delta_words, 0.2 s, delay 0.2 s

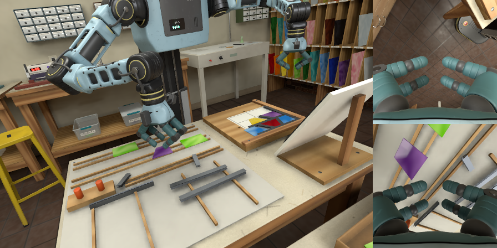R -99 296 486, 4 100 -3, 87 -5 -48, 21, tips 19 -19 109, 19 19 109, -19 19 109, -19 -19 109. L 426 231 883, 0 100 0, -94 0 35, 20, tips 19 18 109, 19 -18 109, -19 -18 109, -19 18 109. Base. Camera 1211, -6 43 90, 99 13 0

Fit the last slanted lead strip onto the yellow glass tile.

R left 104 down 15 near 62 tipaway 1 ccw 11 tipleft 2 close 1t500500500i500500500m500500500r500501499 L right 0 open 1t500500500i500500500m500500500r500500500 B500500500
